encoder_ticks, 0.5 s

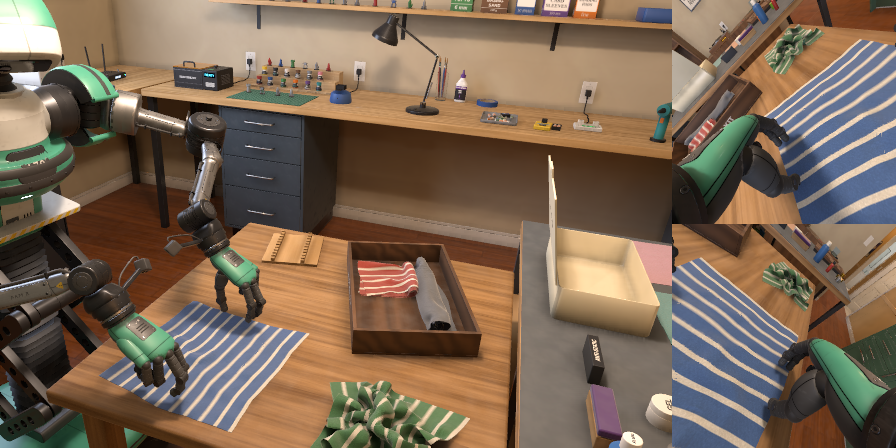R joints 39 31 -36 97 23 -71 33, 588 -168 777, 0 1 -100, 100 5 0, 52, tips 15 13 124, 24 80 126, 6 80 125, -10 40 66, -21 39 60. L joints 84 33 -97 93 40 -62 76, 583 74 777, 0 -1 -100, -100 0 0, 52, tips 15 -13 124, 24 -80 125, 6 -80 125, -10 -40 66, -21 -39 60. Torso joints 215. Base. Camera 1142 -703 1425, -36 83 -42, 91 41 4
2492,2405,1644,3147,2314,1238,2420,52,15,13,124,24,80,126,6,80,125,-10,40,66,-21,39,60,3005,2426,946,3106,2498,1342,2916,52,15,-13,124,24,-80,125,6,-80,125,-10,-40,66,-21,-39,60,215,0,0,2048

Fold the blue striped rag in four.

2500,2393,1639,3124,2300,1246,2423,52,15,13,124,24,81,126,6,80,125,-10,40,66,-21,39,59,3000,2415,946,3084,2488,1349,2922,52,15,-13,124,24,-80,125,6,-80,125,-10,-40,66,-21,-39,59,215,0,0,2048
